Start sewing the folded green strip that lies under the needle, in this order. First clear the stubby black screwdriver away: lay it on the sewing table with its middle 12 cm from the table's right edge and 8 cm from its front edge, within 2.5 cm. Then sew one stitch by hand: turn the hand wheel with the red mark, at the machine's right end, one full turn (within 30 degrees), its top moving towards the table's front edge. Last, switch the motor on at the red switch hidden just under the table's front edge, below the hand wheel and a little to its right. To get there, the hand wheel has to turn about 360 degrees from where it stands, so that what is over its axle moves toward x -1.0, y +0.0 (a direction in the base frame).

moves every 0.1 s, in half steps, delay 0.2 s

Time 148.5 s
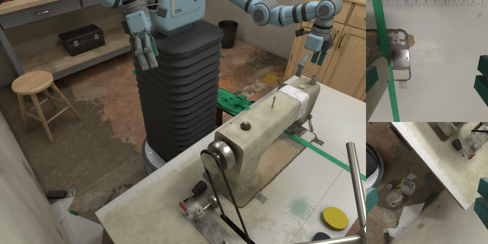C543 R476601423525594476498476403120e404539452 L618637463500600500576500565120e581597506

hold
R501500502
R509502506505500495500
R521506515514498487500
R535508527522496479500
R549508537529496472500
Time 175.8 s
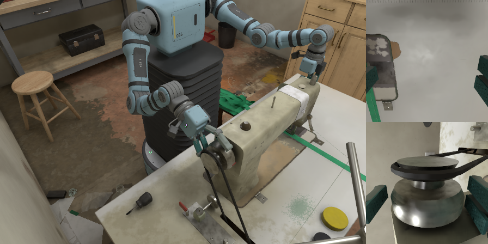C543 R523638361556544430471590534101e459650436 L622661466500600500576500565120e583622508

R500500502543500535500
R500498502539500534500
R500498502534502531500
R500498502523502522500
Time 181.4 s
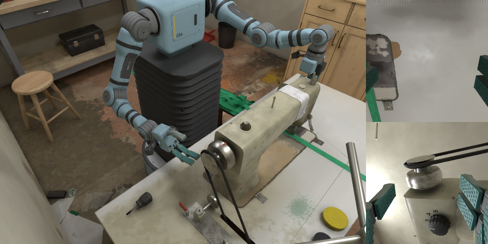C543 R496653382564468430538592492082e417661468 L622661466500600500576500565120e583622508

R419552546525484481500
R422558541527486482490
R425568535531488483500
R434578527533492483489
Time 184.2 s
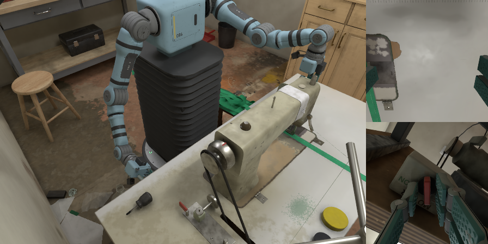C543 R470708381565500424563557553018e426665467 L622661466500600500576500565120e583622508

hold
hold
R500498500512500486500
R500498500526500469500
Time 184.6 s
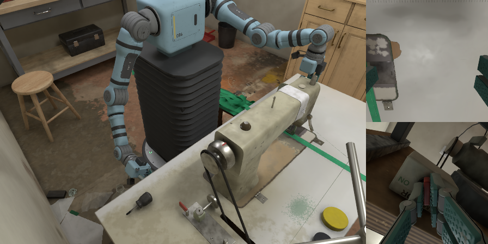C543 R470708381565500424563557553008e426665467 L622661466500600500576500565120e583622508

R500498500536500455500
R500498500544500447500 L500500502
R500498500544500445500
R500498500544500445500
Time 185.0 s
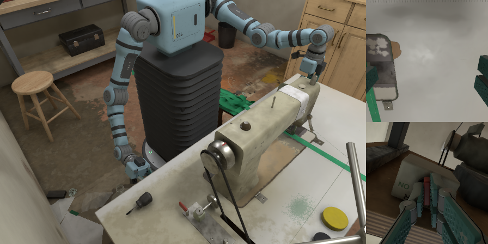C543 R470708381565500424572533561008e426665467 L622661466500600500576500565120e583622508

R500498500544500445500
R500498500541500450500
R500498500535500457500
R500498500529500464500
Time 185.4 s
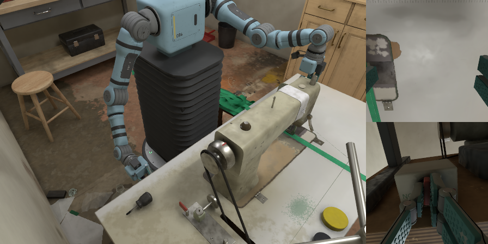C543 R470708381565500424574480564008e426665467 L622661466500600500576500565120e583622508

R500498500521500472500
R500498500515500481500
hold
hold
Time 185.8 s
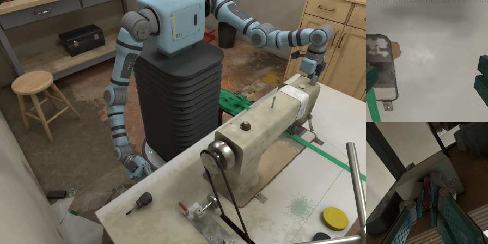C543 R470708381565500424564446555008e426665467 L622661466500600500576500565120e583622508

hold
R500498500500500498515
hold
hold
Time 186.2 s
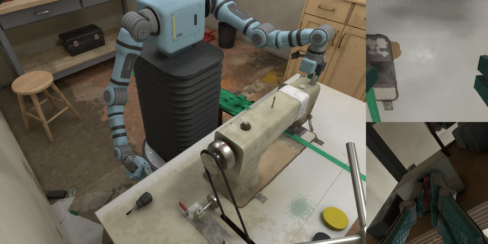C543 R470708381565500424562443553008e426665467 L622661466500600500576500565120e583622508

hold
R491500510
R477500527
R468500537500500500514
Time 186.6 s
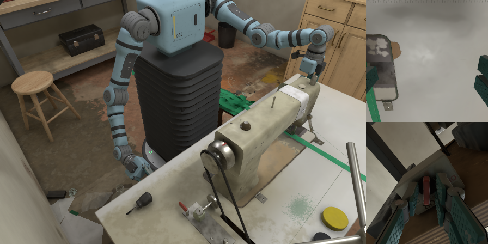C543 R470708381565500424562442553023e426665467 L622661466500600500576500565120e583622508

R465500541
R468500537498500500538
R471500534
R473500535500500500534
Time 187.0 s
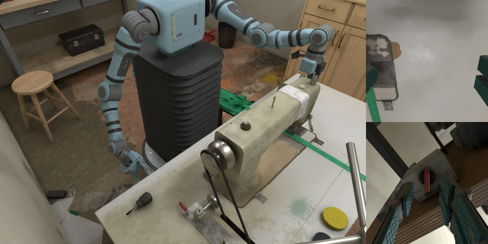C543 R463708389565500424562442553044e419664473 L622661466500600500576500565120e583622508

R473498533
R473498533498500500540
R474500531
R479500526498500500516
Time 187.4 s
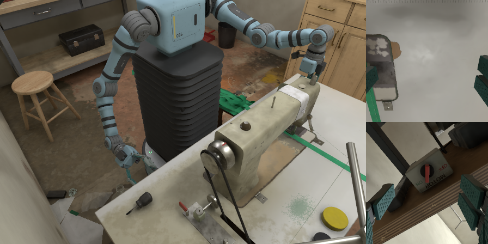C543 R456708397565501424562442552095e413661478 L622661466500600500576500565120e583622508

R485500519
R491500512
hold
hold
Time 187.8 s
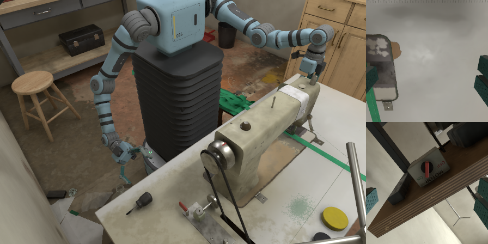C543 R452708402565500424562442553120e410660481 L622661466500600500576500565120e583622508

hold
hold
hold
hold
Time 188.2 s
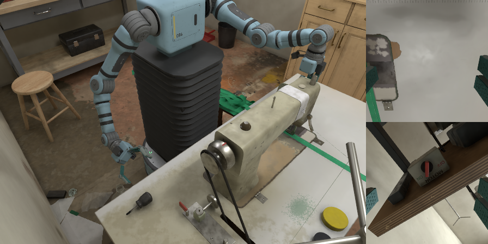C543 R452708402565500424562442553120e410659481 L622661466500600500576500565120e583622508

hold
hold
hold
hold
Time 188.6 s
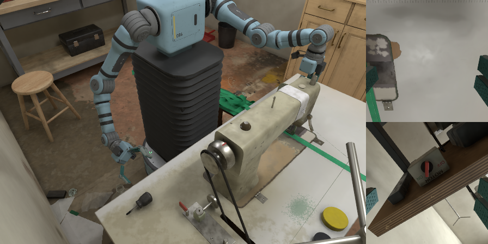C543 R452708402565500424562442553120e410659481 L622661466500600500576500565120e583622508

done
